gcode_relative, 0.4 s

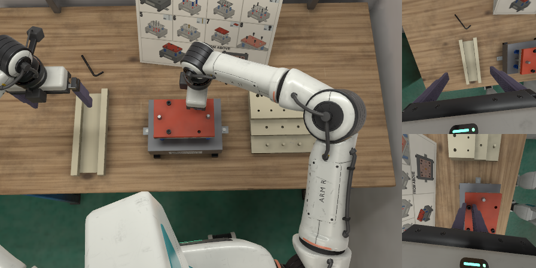R 511 -83 158, 0 0 -100, -98 22 0, 18. L 521 269 238, 0 0 -100, -10 -100 0, 128. Base. Camera 178 -46 1104, 25 -3 -97, -12 -99 1

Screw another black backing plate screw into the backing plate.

T1 G91 G1 X0.0 Y-0.2 Z0.2 A0.0 B0.0 C47.0 S18.4
